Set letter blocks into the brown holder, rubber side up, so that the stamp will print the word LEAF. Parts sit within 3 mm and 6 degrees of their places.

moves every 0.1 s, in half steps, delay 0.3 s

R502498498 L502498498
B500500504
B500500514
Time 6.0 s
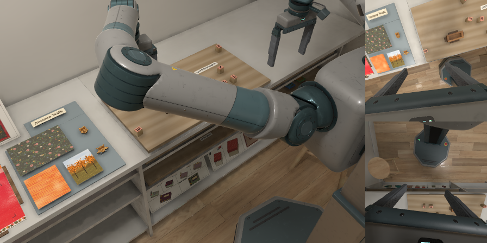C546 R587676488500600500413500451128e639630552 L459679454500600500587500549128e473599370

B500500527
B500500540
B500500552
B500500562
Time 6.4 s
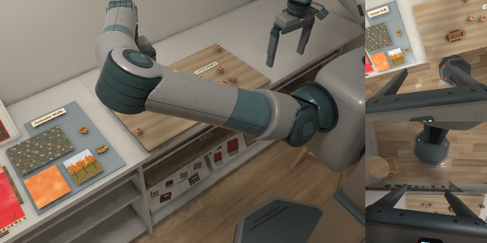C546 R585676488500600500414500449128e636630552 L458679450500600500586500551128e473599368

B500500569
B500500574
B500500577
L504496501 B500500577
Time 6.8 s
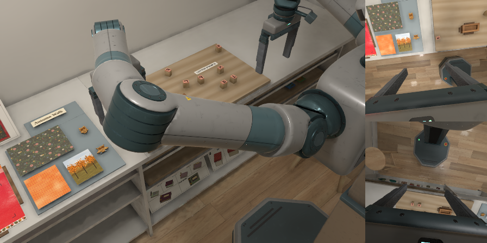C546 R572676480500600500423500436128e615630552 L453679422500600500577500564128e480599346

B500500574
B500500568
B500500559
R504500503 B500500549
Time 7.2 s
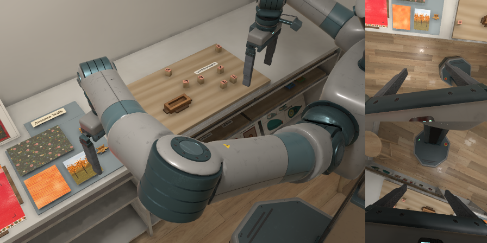C546 R557676466500600500440500420128e583630546 L454679383500600500560500580128e497599316

B500500537
B500500524
B500500511
hold
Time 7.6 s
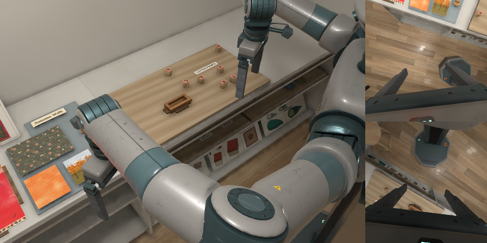C546 R549676455500600500452500412128e559630536 L459679358500600500548500588128e515599294

R504498503
hold
hold
hold
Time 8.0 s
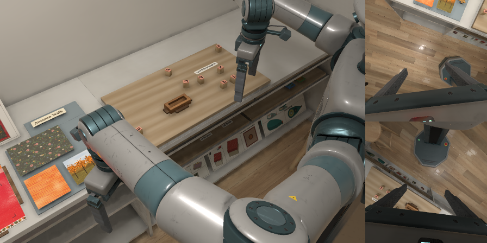C546 R547676452500600500456500410128e553631533 L462679351500600500544500590128e520599290

R493510517500506500475e517498521
R482522538500512500460e538490542
R468540566500522500465e562484562
R457550589500528502465e571502571
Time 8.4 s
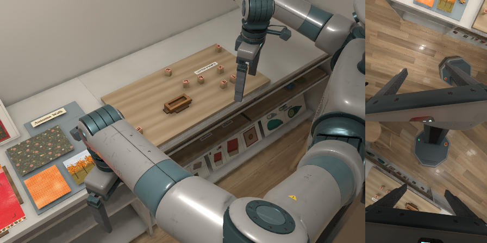C546 R547676452500600500456500410127e553630533 L462679351500600500544500590128e520599290

R447558601500534502500e570530575
R444564605500534502487e563550568
R444566607500536500500
R444566607500536500500
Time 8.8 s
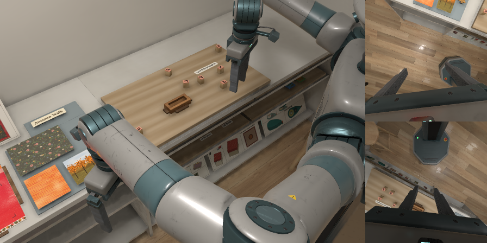C546 R542681460501600500448500415052e561629541 L462679351500600500544500590128e520599290

R444566609502536502500
R444566609502536502500
R444566609502536502500
R444566609502536502500
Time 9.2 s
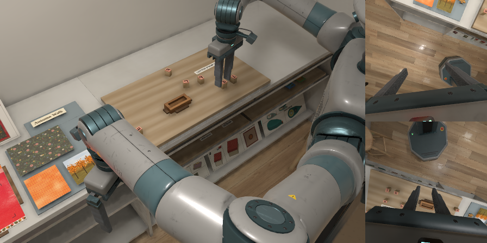C546 R531693479501600499430500428039e570637552 L461679351500600500544500590128e520599290

R444566609502536502500
R442564609502536502500e528538518
R444566609502536502500e520530513
R442566607502536502500e515530508
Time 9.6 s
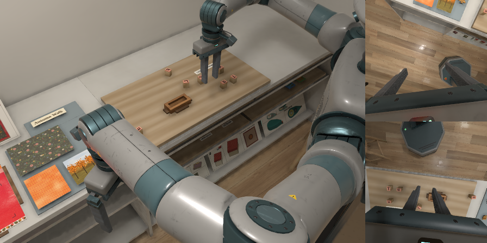C546 R522704496501600499417500444039e578646558 L462679351500600500544500590128e520599290

R444568607502536502500
R445570603502534502500
R450572596502532502500
R456576582502528502500
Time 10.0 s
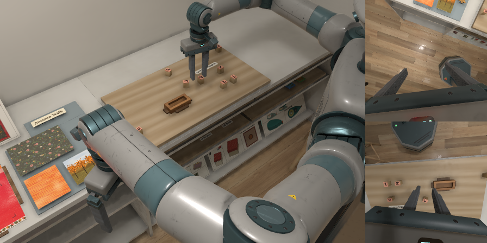C546 R512715513501600500408500461039e582651561 L462679351500600500544500590128e520599290

R467566560502520502500
R478554537502512502500
R489534517
R497520508
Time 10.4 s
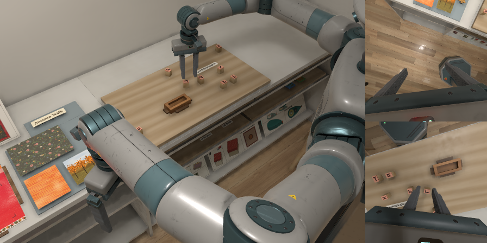C546 R503727528501600500403501478039e582657561 L462679351500600500544500590128e520599290

R500508502
hold
hold
hold
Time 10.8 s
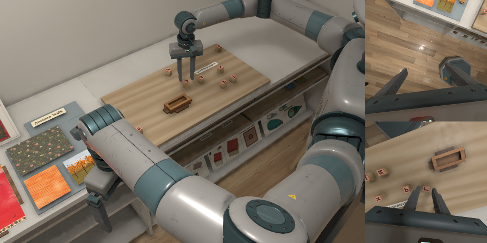C546 R501733532500600500402500481039e582661560 L462679351500600500544500590128e520599290

hold
hold
hold
R504496501
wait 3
R502512500498502500500
R502526502
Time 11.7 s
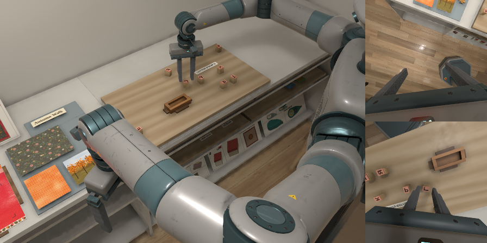C546 R501733532500600500402500481039e582661560 L462679351500600500544500590128e520599290

R502536502
R502534502500502500500
R502522500
hold
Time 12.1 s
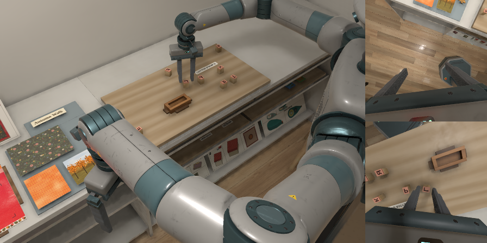C546 R501735532500600500402500482039e582662560 L462679351500600500544500590128e520599290

hold
R502500500500500500478
R502500500
hold
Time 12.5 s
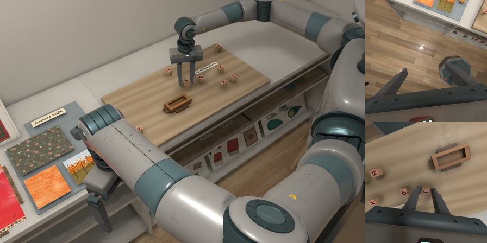C546 R501739532500600500402500483039e582664560 L462679351500600500544500590128e520599290

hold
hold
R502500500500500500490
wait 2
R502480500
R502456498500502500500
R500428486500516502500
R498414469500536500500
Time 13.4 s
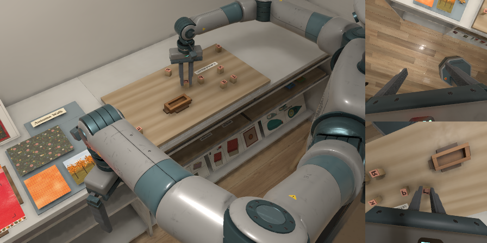C546 R501739532500600500401500483025e581664559 L462679351500600500544500590128e520599290

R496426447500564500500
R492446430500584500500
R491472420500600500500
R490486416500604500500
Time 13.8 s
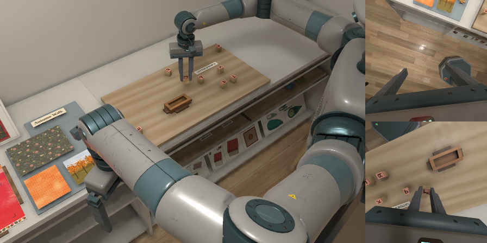C546 R501730530500600500400500490026e581660560 L462679351500600500544500590128e520599290

R492498418500602500500e458502472
R493506424500594500500
R495514439498574500500
R496518457498554502500
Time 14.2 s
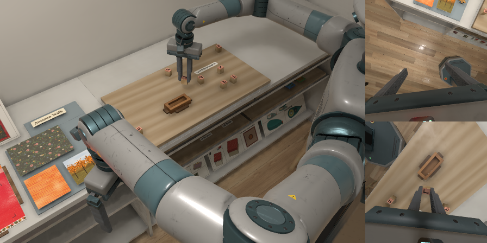C546 R499724518500600500408500539025e576658556 L462679351500600500544500590128e520599290

R499516478
R501510490
R503502496500506500500
hold
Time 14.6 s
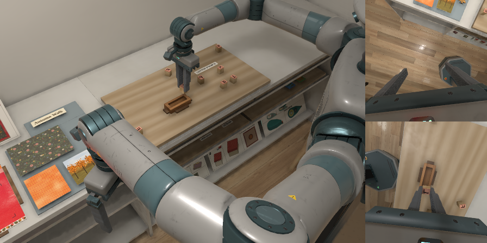C546 R498726507500600500434500575025e570659553 L462679351500600500544500590128e520599290

hold
hold
R502510502
R502522502
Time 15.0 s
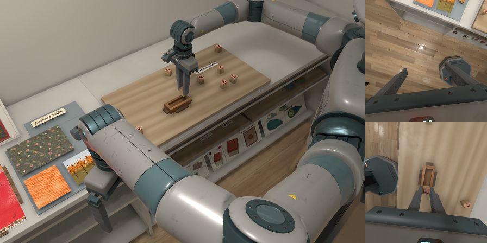C546 R498727506500600500440500580025e570660552 L462679351500600500544500590128e520599290

R502532502
R502532500
R504530501
R504526503
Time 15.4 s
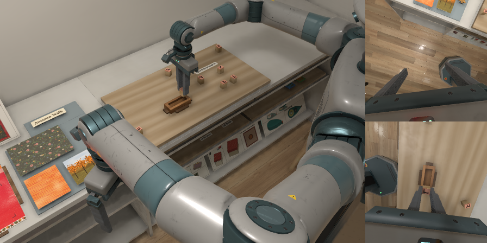C546 R498728506500600500440500580025e570661552 L462679351500600500544500590128e520599290

R506522503
R506518503
R504512503
hold
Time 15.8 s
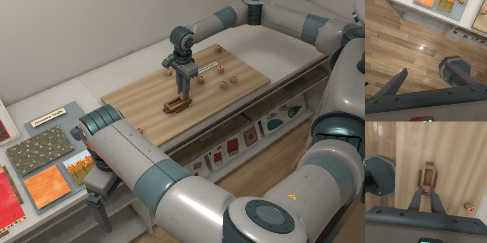C546 R498733506500600500440500580025e570663552 L462679351500600500544500590128e520599290

hold
hold
hold
R502500500500500500515
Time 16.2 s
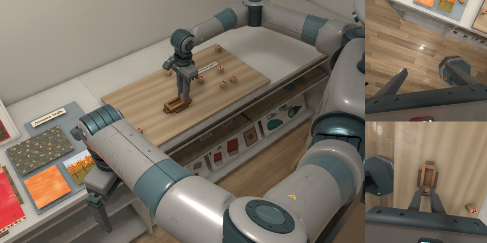C546 R498736506500600500440500580025e570665552 L462679351500600500544500590128e520599290

hold
hold
hold
R502492500
R500472498500502502500
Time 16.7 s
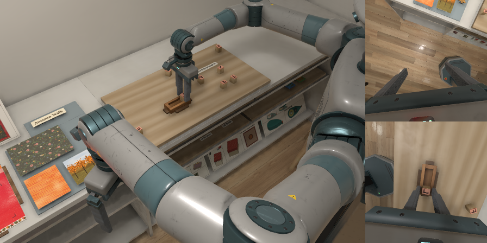C546 R498736506500600500440500580038e570665552 L462679351500600500544500590128e520599290

R493452491500510502500
R467442465500534500500
R437448436500560500500
R411464414500582500500
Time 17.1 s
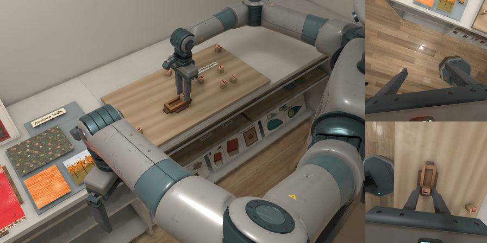C546 R498734506500600500440500580040e570665552 L462679351500600500544500590128e520599290

R399478402500594500500
R395488400500598500500
R396494398500600500500
R396498398502600502500
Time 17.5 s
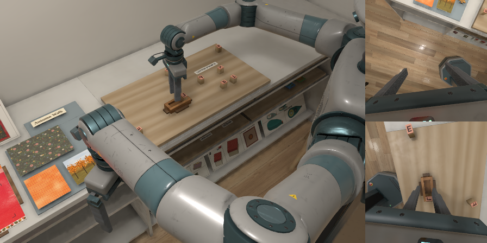C546 R488727496500600500469500595040e561661545 L462679351500600500544500590128e520599290

R396502398502600502500
R399512402502594502500
R406522411502588502500
R429532431502568502500
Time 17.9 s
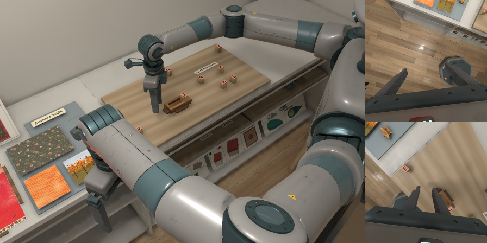C546 R473726482501600499517500598040e546661526 L461679351500600500544500590128e520599290

R452536455501546504500
R477528478501524504500
R491516493
R500506498500504502500
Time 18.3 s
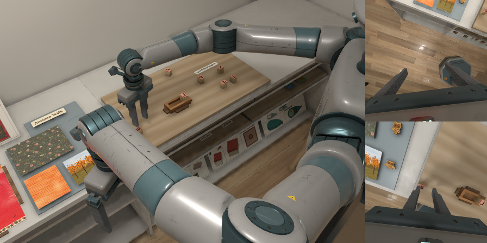C546 R457730465502600500565499576040e534661503 L461679350500600500544500590128e520599290

hold
hold
R502498500
hold
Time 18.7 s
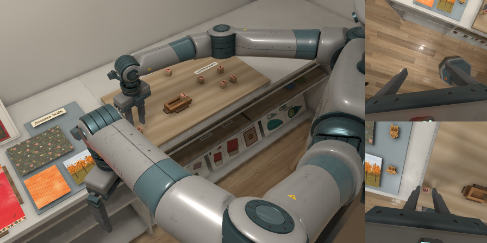C546 R454733464500600500570500571040e533663498 L462679351500600500544500590128e520599290

hold
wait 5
R504510501
R504524503500502500500
R504534503
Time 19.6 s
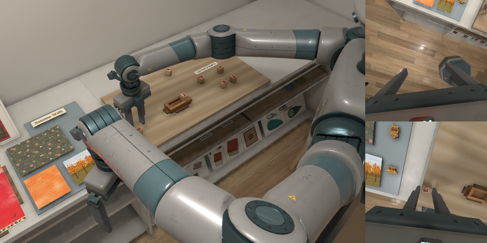C546 R454733464500600500570500571040e533663497 L462679351500600500544500590128e520599290

R504532503
R502520500
hold
hold
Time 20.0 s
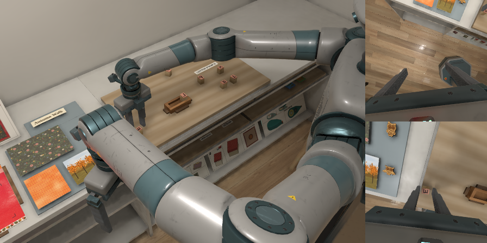C546 R454737464500600500571500571040e533665497 L462679351500600500544500590128e520599290

R504500501500500500477
hold
hold
hold
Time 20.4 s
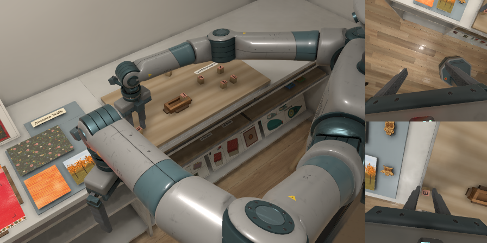C546 R454739464500600500571500571040e533666496 L462679351500600500544500590128e520599290

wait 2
R504474501
R508450503500496502500
R523424522500478502500
R546416543500456500500
R571428567500430500500
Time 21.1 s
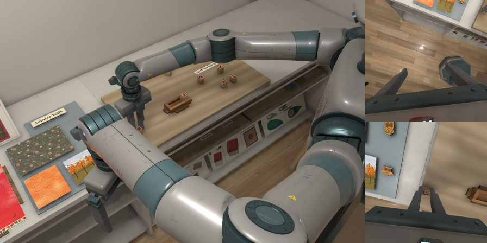C546 R454739464501600500571500571025e533666496 L462679351500600500544500590128e520599290

R589450584498412498500
R600470593498400498500
R605486598498396498500
R607494598500394498500
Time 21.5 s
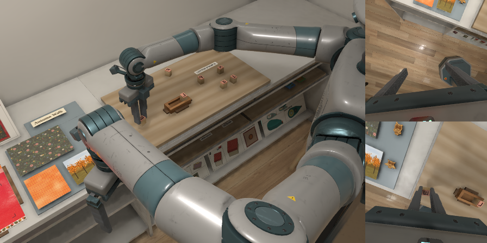C546 R458728467499600501560500580025e536660508 L462679351500600500544500590128e520599290

R607500598500394498500
R603504596500396498500
R596510589500404498500
R576516572500424498500
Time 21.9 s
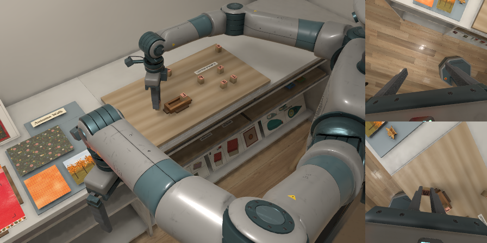C546 R475723484499600500503500600025e548659529 L462679351500600500544500590128e520599290

R557520551500444498500
R534516529500468498500
R518508515500484498500
R507502505
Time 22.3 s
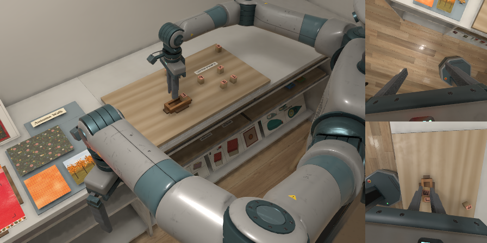C546 R489724499499600500452499588025e562659545 L462679351500600500544500590128e520599290

hold
hold
hold
R502510502
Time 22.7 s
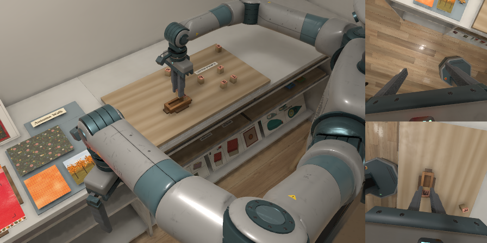C546 R493727502500600500440500580025e565660548 L462679351500600500544500590128e520599290

R502524502
R502532502
R504534503
R504530503
R506526503
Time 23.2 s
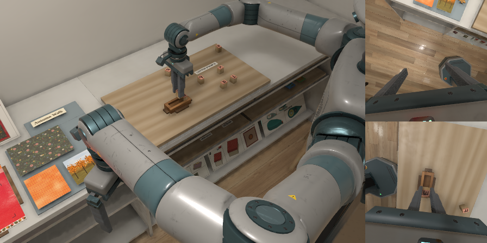C546 R493728503500600500440500580025e565661548 L462679351500600500544500590128e520599290

R506522503
R506518503
R504512501
hold
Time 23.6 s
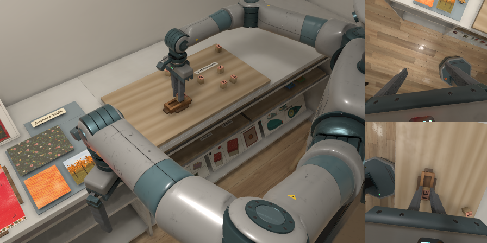C546 R493733503500600500440500580025e566664548 L462679351500600500544500590128e520599290

hold
hold
hold
hold
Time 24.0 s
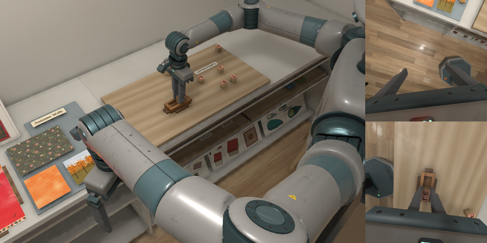C546 R493736503500600500440500580025e566665548 L462679351500600500544500590128e520599290

R504500503500500500515
hold
R504498503
hold
R502484502500502500500
R505462505500504500500
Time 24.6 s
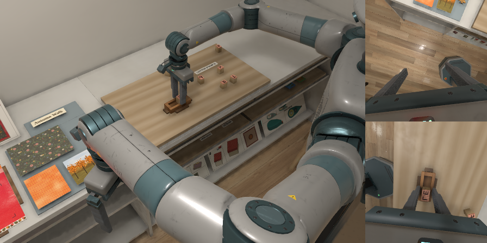C546 R494736503500600500440500580040e566666548 L462679351500600500544500590128e520599290

R516446527500526500500
R537442562500560500500
R555452597500592500500
R566470619500614500500
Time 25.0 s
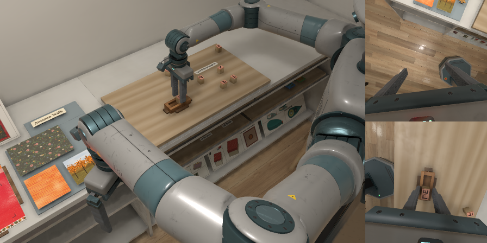C546 R494733503500600500441500581040e566665548 L461679351500600500544500590128e520599290

R573484626498622500500e594488560
R572492628498626500500e601492557
R572496628500626500500
R572498630500626500500
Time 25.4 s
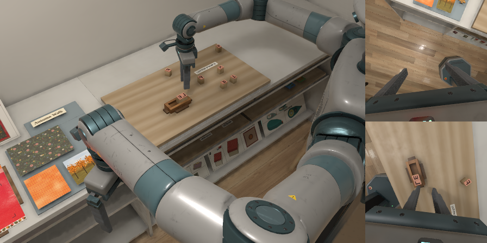C546 R501726518500600500486500599040e575661556 L462679351500600500544500590128e520599290

R574498630500626500500
R574498630500626500500
R574498630500626498500
R572498630500626498500
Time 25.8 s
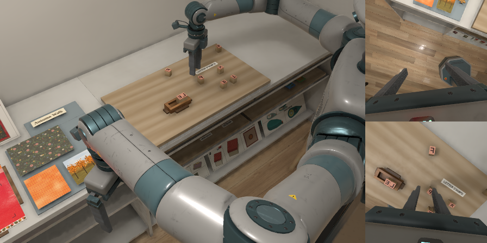C546 R512726539500600499554501584040e592660565 L462679351500600500544500590128e520599290

R572498630502628498500
R572500628502628498500
R574500628502626500500
R572502628500626500500e557494510
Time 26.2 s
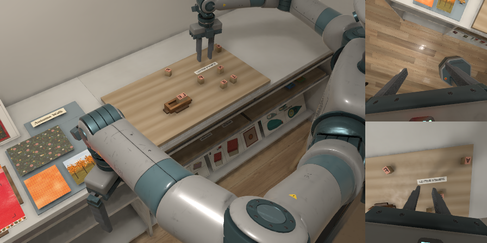C546 R523726560500600499596500529040e607660571 L462679351500600500544500590128e520599290

R571508625500622500500e551494507
R567516621500618500500
R556524601502598500500
R542532571502570500500
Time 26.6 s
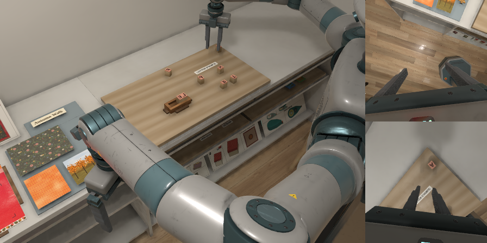C546 R534726581500600499591500460040e618660573 L462679351500600500544500590128e520599290

R526530542502542498500
R515522520502522498500
R507512509
R502504502502504500500
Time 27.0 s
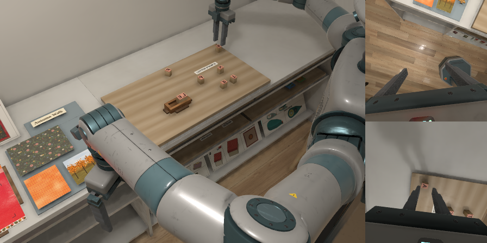C546 R542730596500600499562500421040e625660574 L462679351500600500544500590128e520599290

R502500500
hold
hold
hold
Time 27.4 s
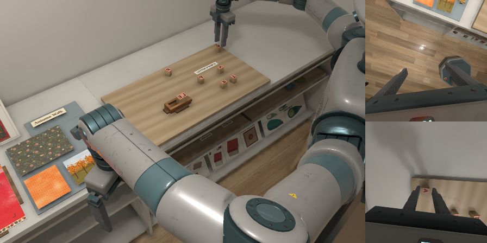C546 R544733599500600500554500416040e625661574 L462679351500600500544500590128e520599290

hold
R499498496
hold
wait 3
R500512500
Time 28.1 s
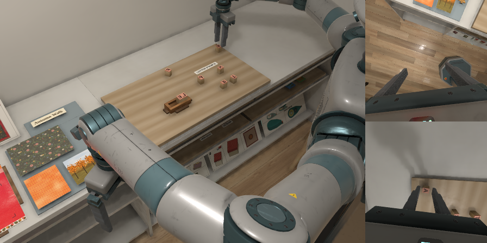C546 R543733599500600500553500415040e625661574 L462679351500600500544500590128e520599290

R500524500500502500500
R500534500
R500532498
R502522498
hold
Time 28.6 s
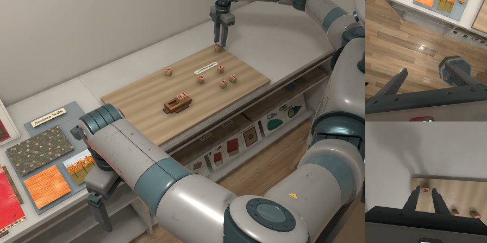C546 R543734599500600500553500415040e625662574 L462679351500600500544500590128e520599290

hold
R502500500500500500477
hold
hold
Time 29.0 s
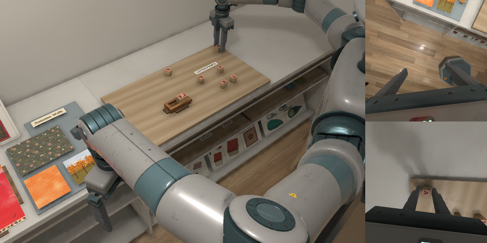C546 R543739599500600500553500415040e624664574 L462679351500600500544500590128e520599290

hold
hold
hold
R500474498500500502490
R499450494500496502500
